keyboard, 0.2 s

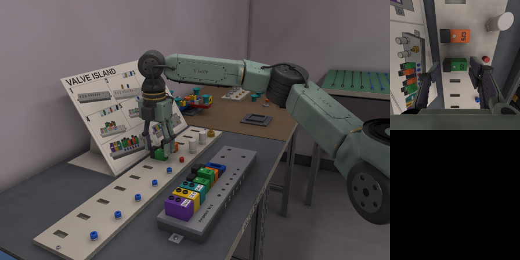R -117 374 783, 0 100 1, 89 0 -46, 63. Base. Camera 425, -1 38 93, 100 2 0

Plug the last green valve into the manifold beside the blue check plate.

> f3
